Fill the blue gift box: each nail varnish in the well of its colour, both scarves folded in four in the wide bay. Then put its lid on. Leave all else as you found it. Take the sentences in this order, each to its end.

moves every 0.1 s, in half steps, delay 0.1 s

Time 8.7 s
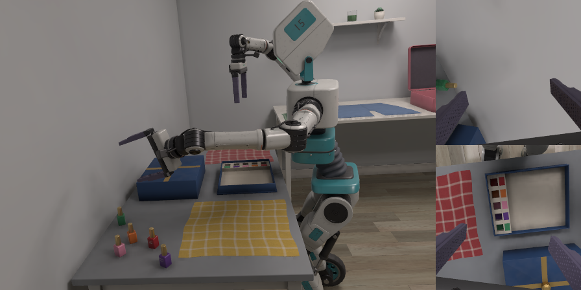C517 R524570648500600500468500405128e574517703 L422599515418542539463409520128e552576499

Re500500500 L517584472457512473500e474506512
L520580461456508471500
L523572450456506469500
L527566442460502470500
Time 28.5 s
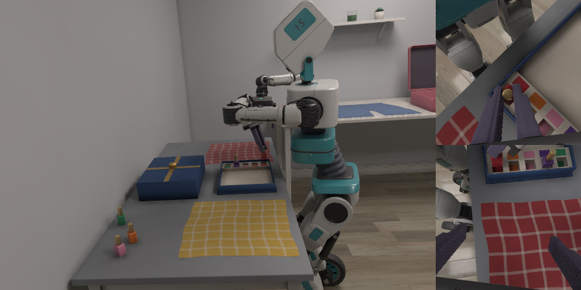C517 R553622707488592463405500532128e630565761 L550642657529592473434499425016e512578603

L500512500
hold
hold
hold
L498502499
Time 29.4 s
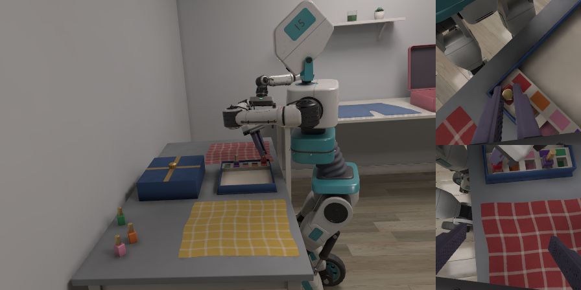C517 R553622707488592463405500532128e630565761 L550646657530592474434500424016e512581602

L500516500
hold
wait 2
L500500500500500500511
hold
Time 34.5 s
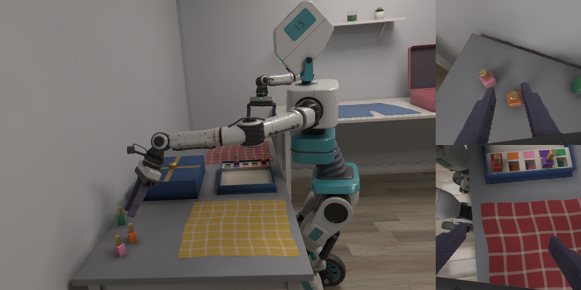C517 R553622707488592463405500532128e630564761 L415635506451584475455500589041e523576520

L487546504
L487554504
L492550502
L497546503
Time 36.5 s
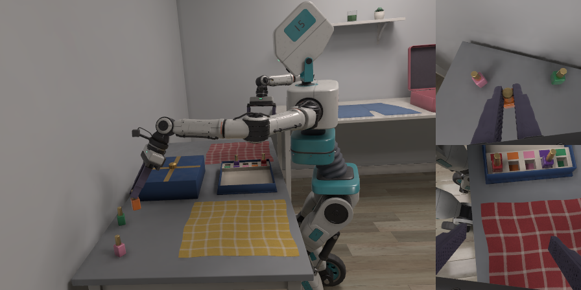C517 R553622707488592463405500532128e630565761 L422622519447583483472501596016e531572513

L580502604501542498500
L580504606502542499500
L581506608502542499500
L583506607501542498500
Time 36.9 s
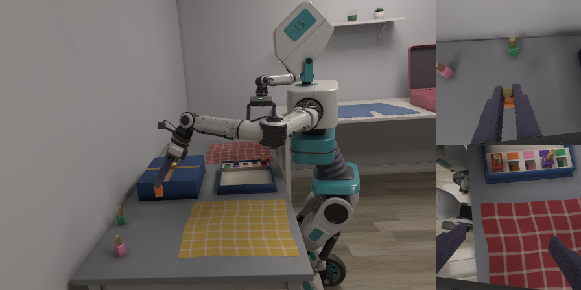C517 R553622707488592463405500531128e630565761 L439622542445583500502501600016e542574504

L583506607501542498500
L583506607501544498500e521498488
L583504607501544498500
L585504607501542498500
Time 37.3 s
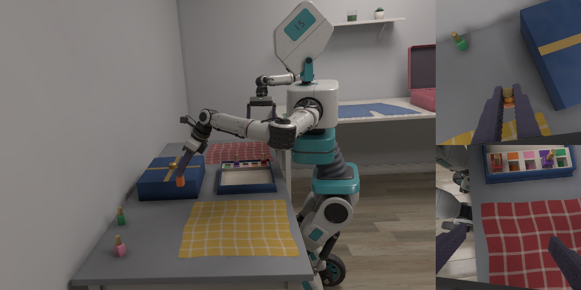C517 R553622707488592463405500531128e630564761 L457623565448584517533501594016e546574502

L584506605501542498500
L584506605502542499500
L585504607502542499500
L586502604500542500500
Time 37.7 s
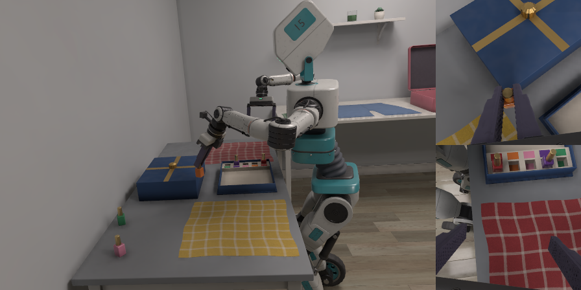C517 R553622707488592463405500532128e630564761 L476624588456584533560501580016e545574502

L586504604499542498500e467490522
Re501508502 L586504604501542498500e458488529
L586502602502542499500e452492537
L588504602500542500500e444492545
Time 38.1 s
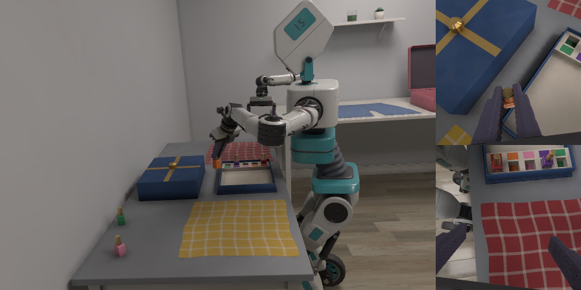C517 R553622707488592463405500532128e630565761 L494625610468584544582501557016e536572508

L588504602500542500500e439486555
L588502602501542498500
L587502600501542498500
L587502600502542499500
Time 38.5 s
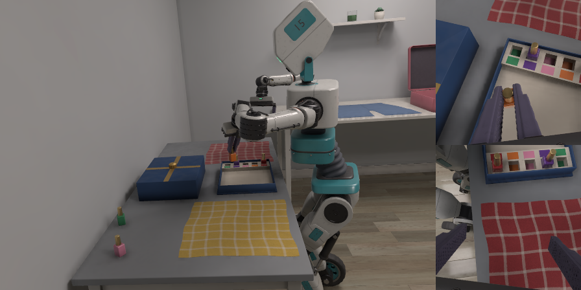C517 R553622707488592463405500532128e630565761 L513626633484584552596500529016e522570523

L589502599502542499500
L588506597502542499500e448496607
L583512593500540500500e456494606
L565536573500532500500
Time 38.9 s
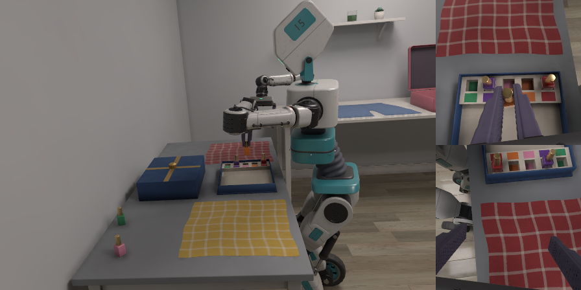C517 R553622707488592463405500532128e630565761 L532627654501584554600500498016e509569546

L545560547502520499500
L523564522
L506556507502502499500
L500534500
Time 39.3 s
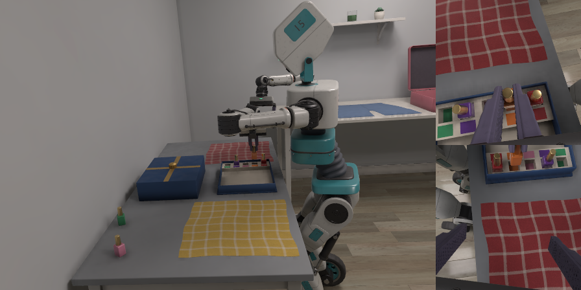C517 R553622707488592463405500532128e630566761 L538640661506584554599500488016e507577554

hold
hold
hold
L499504498
L499508496
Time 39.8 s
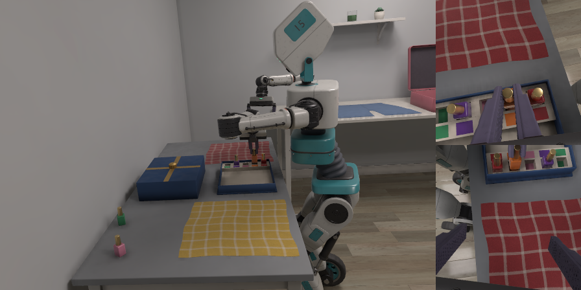C517 R553622707488592463405500532128e630566761 L538642660506584554599500489016e507578554

L499516496
L499524498
L500530500
L500526500
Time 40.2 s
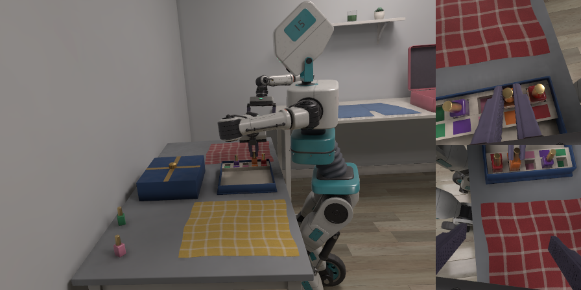C517 R553622707488592463405500532128e630566761 L538646660506584554599500489016e507581554

L500516500
hold
hold
L500502500498500501510
hold
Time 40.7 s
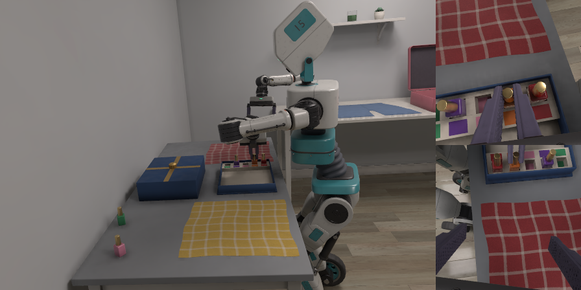C517 R553622707488592463405500532128e630566761 L538648660506584554599500489016e507582554

hold
hold
R488500503 L500484500e500486500
R468500511 L500456500e498464499
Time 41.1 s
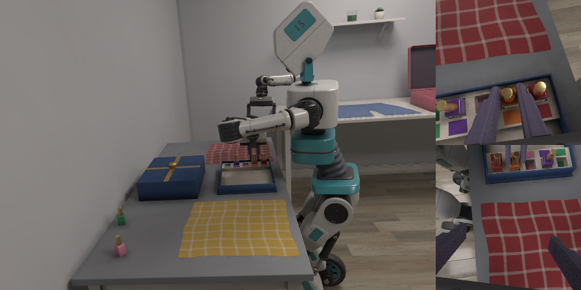C517 R552622707488592463405500532128e629565761 L538648660506584554599500489026e507581554

R445500520e456476500 L495430497
R428500525e441466496 L490414493
R428498525 L468418476502492499514
R445502520 L435450448502478499500
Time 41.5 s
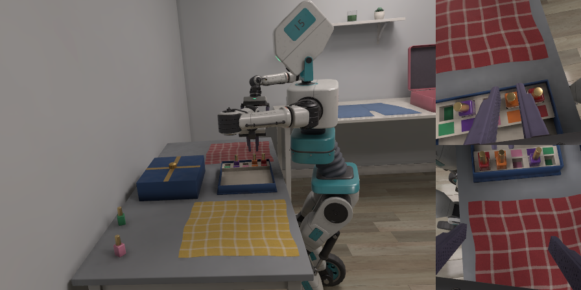C517 R540622712488592463405501531128e618558760 L536633659506584554599500489026e508570549

R464498512501502502500 L409474430504468501500
L400494421504464501500
L397504417502464501500
R500500500 L397508417502466501500
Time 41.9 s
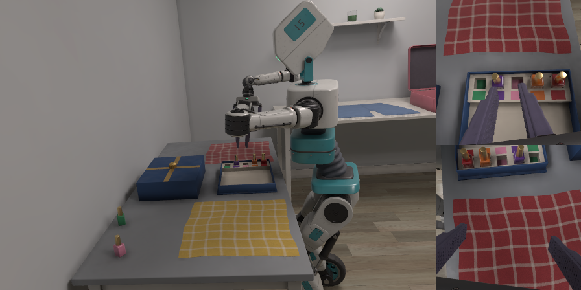C517 R534622714488592463405500532128e614557759 L517628643492582556599500513040e518572528

L395506418502466501500
L395506416502466501500e551502439
L397506415503466503500
L397504415503464503500
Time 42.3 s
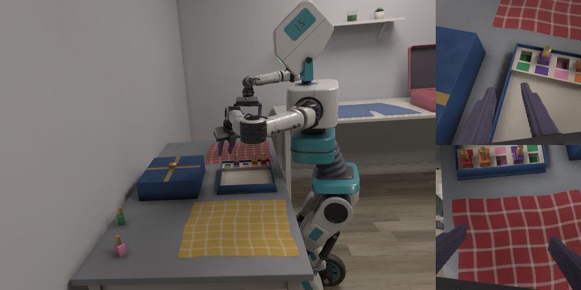C517 R533622714487592463405500532128e614557759 L494629625477581554593500538040e529574514

L396506413502464501500
L397506415502466501500
L397506415502466501500
L396504413503464503500
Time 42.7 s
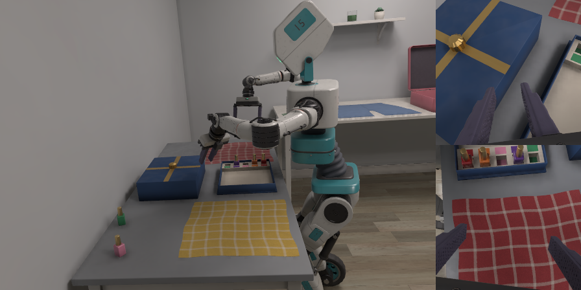C517 R533622714487592463405500532128e614557759 L472630606463579549580500560040e536575508

L395504412501464504500
L396504413501466504500e499498498
L398506415501466504500e494498502
L400506412502464506500e488500508
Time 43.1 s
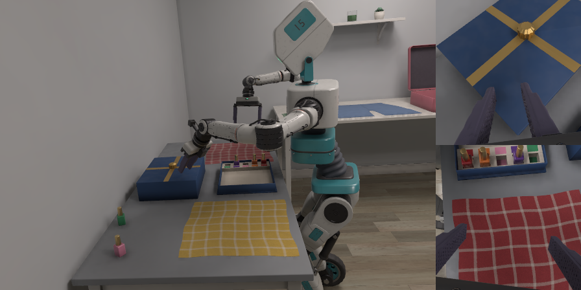C517 R533622714487592463405500532128e614557759 L449631586450578539562500579040e536576508

L398506413500464506500e482502511
L398504413499466504500e476500519
L398504413501466504500e470500525
L399504410501464504500
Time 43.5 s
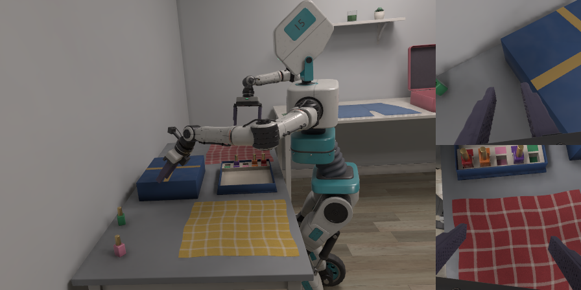C517 R533622714487592463405500532128e614557759 L427632567440576525539501592040e531576512

L400506412502464506500
L403504416502466506500
L417502428501470504500
L437502447499478502500
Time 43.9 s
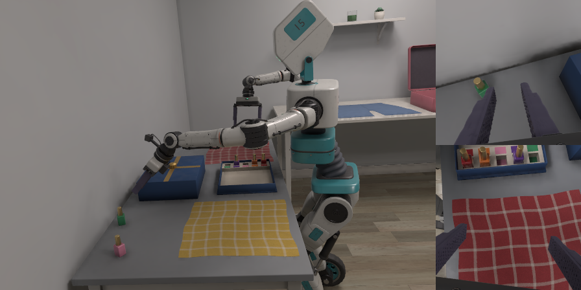C517 R533622714487592463405500532128e614557759 L407634548433574510515500599040e522577521

L462502469499486502500
L482500489
hold
hold
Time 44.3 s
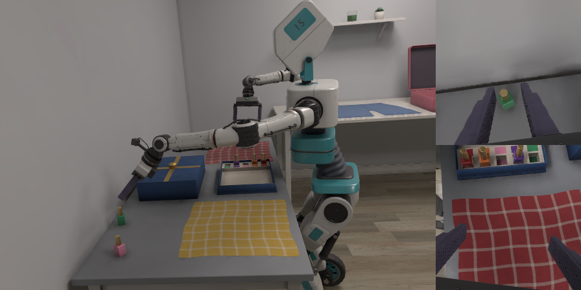C517 R533622714487592463405500532128e614557759 L400634542432573504506500600040e519578526

hold
L486514496
L471528492
L469538492
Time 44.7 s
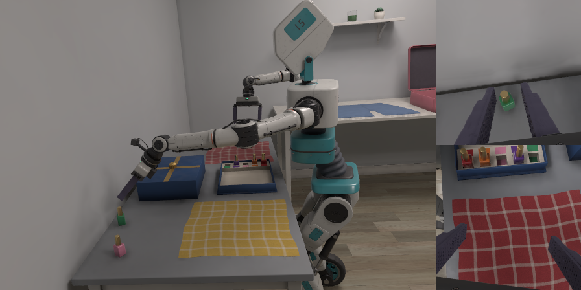C517 R534622714487592463405500532128e614557759 L398636541432573504506500600040e517580530

L477540494
L488540495
L495540497
L499538498
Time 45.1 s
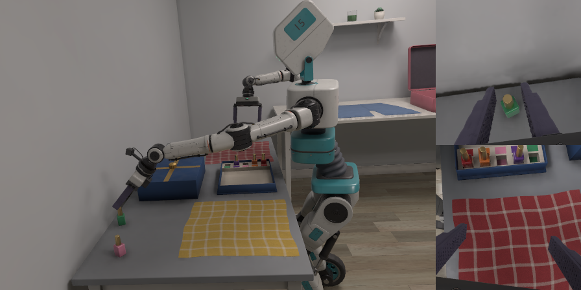C517 R533622714487592463405500532128e614557759 L394645540432573504506500600040e514585536

L500532500501500502469
L500520500
hold
hold
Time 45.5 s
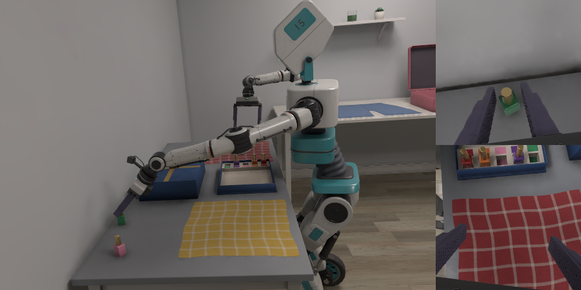C517 R533622714487592463405500532128e614557759 L393650540432573504506500600021e513587537

hold
hold
L500494500
L500472500
L500444500
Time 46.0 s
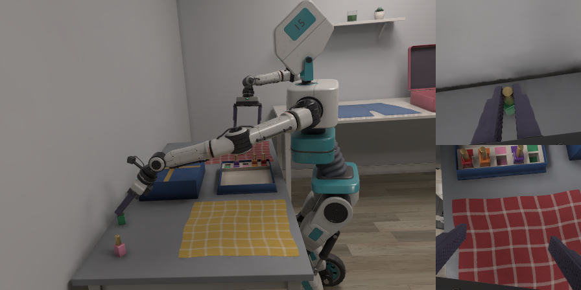C517 R533622714487592463405500532128e614557759 L393649540432573504506500600016e514586536

L502418499
L505406503
L513408515
L528420532500502500500
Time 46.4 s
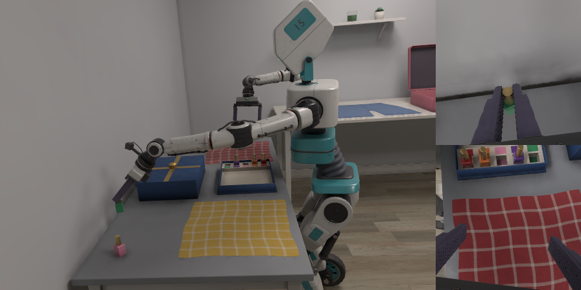C517 R533622714487592463405500532128e614557759 L394632540432573504506500600016e516577531

L550448556500504500500e532468451
L568476576500508500500e534474451
L580496589499508498500
L585504594501508498500
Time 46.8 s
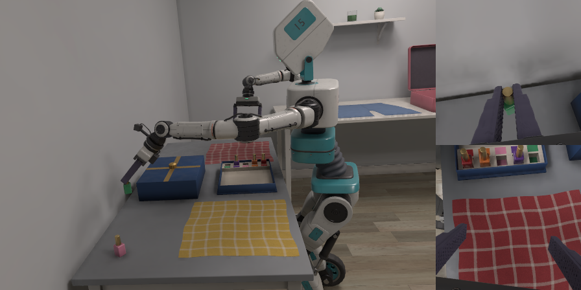C517 R534622714488592463405500532128e614557759 L406622554431573506510501600016e523572521

L585504598502508499500
L585506598502510499500
L585506598501510498500
L586506598499508498500
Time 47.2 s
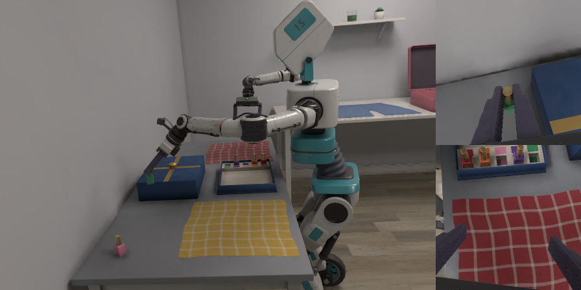C517 R533622714487592463405500532128e614557759 L424623575432572511516500599016e526572517

L586506598499508498500e491494511
L585504598501508498500e486490517
L584504597501508498500
L586506596500508500500
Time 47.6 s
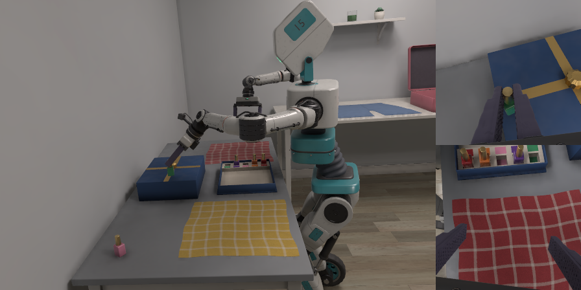C517 R533622714487592463405500532128e614558759 L442623596433573514521500598016e523571521

L584504597500508500500
L584504597500508500500
L584504597499508498500e462488563
L585504594499508498500
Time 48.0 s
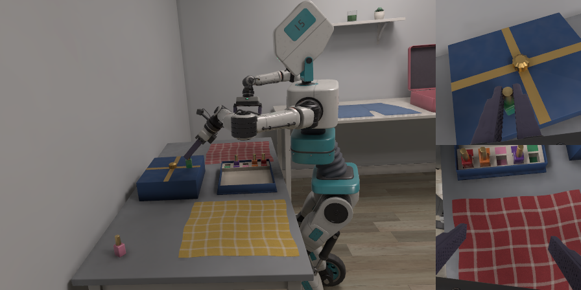C517 R533622714487592463405500532128e614558759 L461625617434573518527500596016e515570532

L585504594500508500500
L585506594502508499500
L584504597502508499500e471496600
L584504597500510500500e478492610
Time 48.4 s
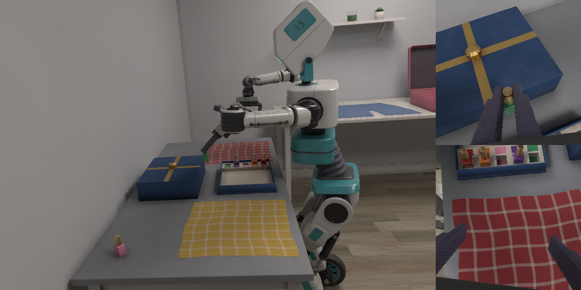C517 R533622714487592463405500532128e614557759 L479625637435573522532500595016e507570552

L583508595500510500500e487496612
L579518587499508498500
L564538569499506498500
L543558548502504499500
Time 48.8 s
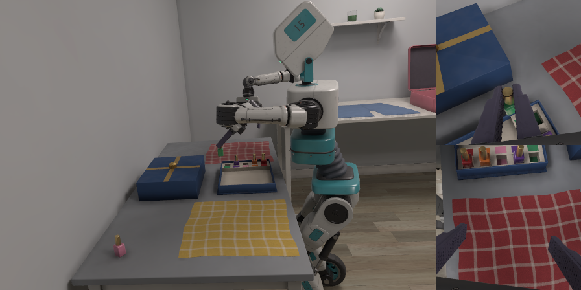C517 R533622714487592463405500532128e614558759 L498630659437573525538501592016e506571576

L522564525
L509556508
L502534499
hold
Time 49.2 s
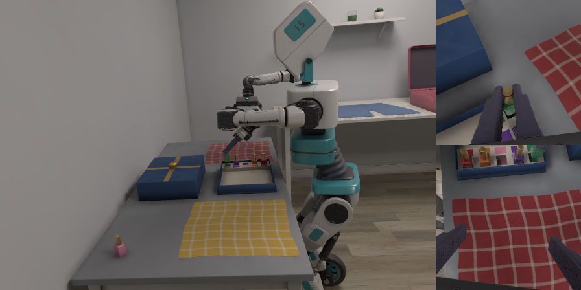C517 R533622714487592463405500532128e614558759 L501641662437573527539500592016e506579580

hold
hold
hold
L498502501
L499506498
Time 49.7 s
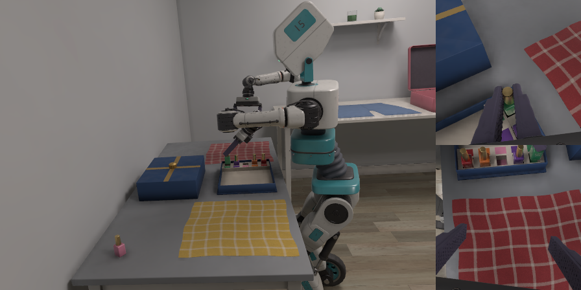C517 R533622714487592463405500532128e614558759 L501641662437573527539500592016e506579580

L499516498
L500524500
L500528500
L502526499
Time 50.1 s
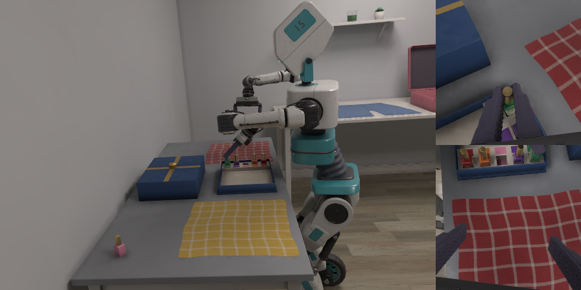C517 R533622714487592463405500532128e614558759 L501646662437573527539500592016e506581580

L500516500
hold
hold
hold
L500500500498500501511
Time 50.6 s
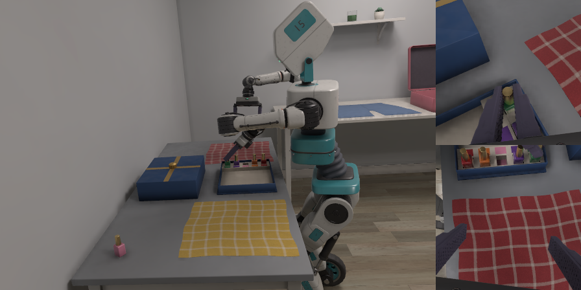C517 R533622714487592463405500532128e614558759 L501648662437573527539500592016e506583580

hold
hold
hold
hold
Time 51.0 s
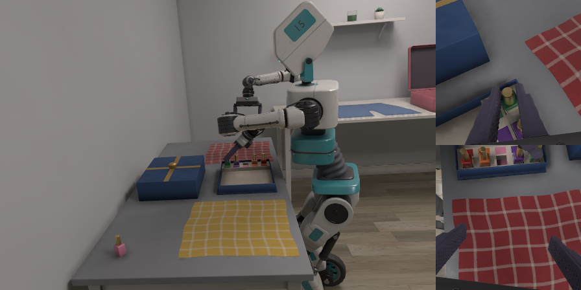C517 R533622714487592463405500532128e614558759 L501648662437573526539501592027e506583581

hold
L500484500e500486500
L500456500e496468495
Re500498500 L499430496e497456488
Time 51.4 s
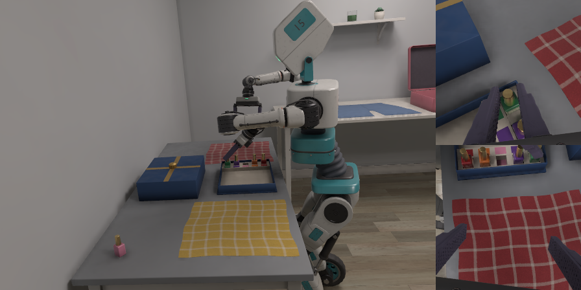C517 R533622714487592463405500532128e614557759 L501644662437573526539500592027e506579581

Re500498500 L495414489e498452478
L479420464500496500514e499454459
Re500500500 L461450428500486500500e497470430
L442474400500478500500e501484408
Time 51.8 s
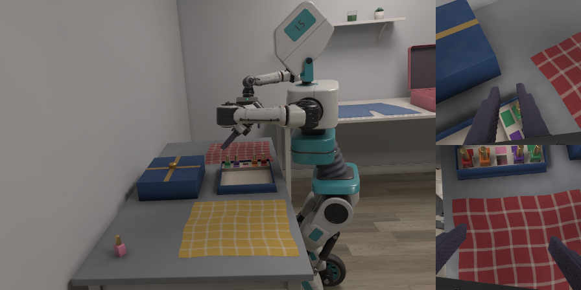C517 R533622714487592463405500532128e614558759 L496629653436573524535500594027e505571571

Re500494500 L436492387500476500500e506494396
L438506385500478500500e514506396
L436506385500478500500e522506396
L437508383498478501500e530504396
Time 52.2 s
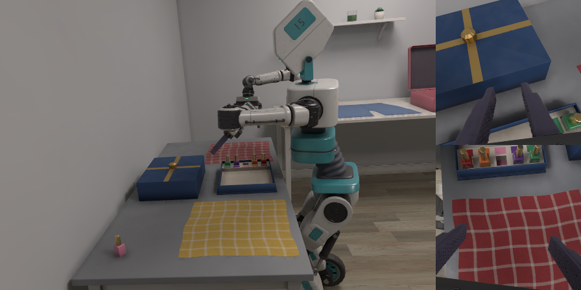C517 R533622714487592463405500532128e614556759 L483628629433573513519500598041e508571548

L437504383498476501500e536502402
L437502383500476500500e542504409
L437504383500478500500e548506413
L437506383498478501500e547508426
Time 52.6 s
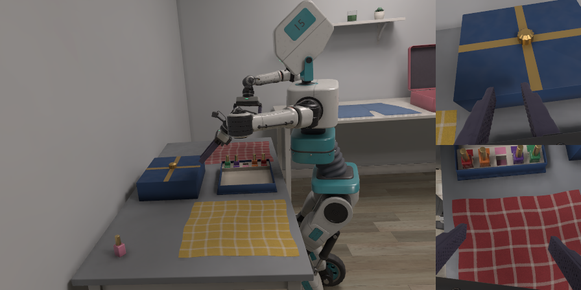C517 R533622714487592463405500532128e614557759 L469629603432573502502500600041e518571527

L436506385498476501500e546510435
L438504385500476500500e546508443
L437504383501478502500e544506452
L437504383499478502500e540502459
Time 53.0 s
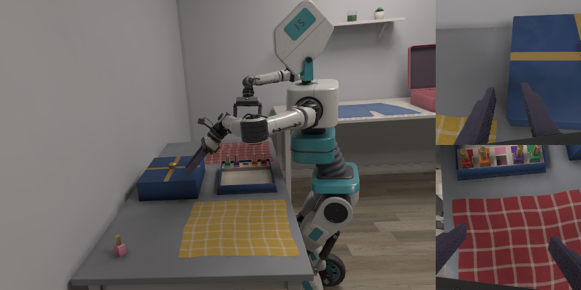C517 R533622714487592463405500532128e614557759 L456630577433573490485500599041e528573515

L440506384498478501500
L440504384500478500500
L438504385500478500500
L440504384500478500500
